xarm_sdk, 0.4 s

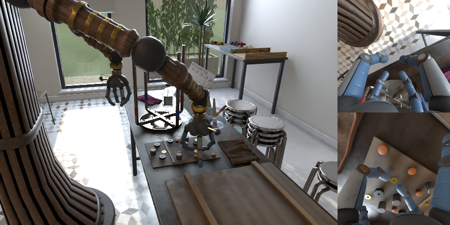R 719 -216 15, 0 0 -100, -97 26 1, 31, tips 0 -25 163, 146 0 157, 0 25 163, -146 0 158. L 392 293 109, 0 0 -100, -27 96 0, 52, tips 0 36 179, 36 0 179, 0 -35 179, -36 0 179. Base. Camera 301 -1199 685, 24 88 -40, 96 -26 1
right.set_servo_cartesian([718.6, -215.8, 15.2, 179.7, 0.1, -105.1])
right.set_gripper_position(133)
right.move_thumb(0.0, -25.5, 162.8)
right.move_index(146.1, -0.2, 157.3)
right.move_middle(-0.3, 24.7, 163.0)
right.move_ring(-145.7, -0.3, 157.9)
left.set_servo_cartesian([391.9, 293.3, 109.1, -179.9, 0.3, -164.4])
left.set_gripper_position(226)
left.move_thumb(0.0, 36.1, 179.2)
left.move_index(35.8, 0.2, 178.9)
left.move_middle(-0.5, -35.4, 178.5)
left.move_ring(-35.6, 0.0, 178.7)
base.move(0.0, 0.0, 0.0)

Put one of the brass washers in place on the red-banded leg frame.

right.set_servo_cartesian([719.0, -215.8, 7.4, 179.9, 0.1, -105.1])
right.set_gripper_position(137)
right.move_thumb(0.0, -25.8, 162.4)
right.move_index(146.0, -0.2, 157.4)
right.move_middle(-0.3, 25.2, 162.9)
right.move_ring(-145.6, -0.3, 158.2)
left.set_servo_cartesian([391.6, 293.3, 109.1, -179.9, 0.3, -164.4])
left.set_gripper_position(227)
left.move_thumb(0.0, 36.2, 179.2)
left.move_index(35.7, 0.2, 179.0)
left.move_middle(-0.5, -35.7, 178.7)
left.move_ring(-35.4, -0.1, 178.8)
base.move(-0.1, 0.0, 0.0)
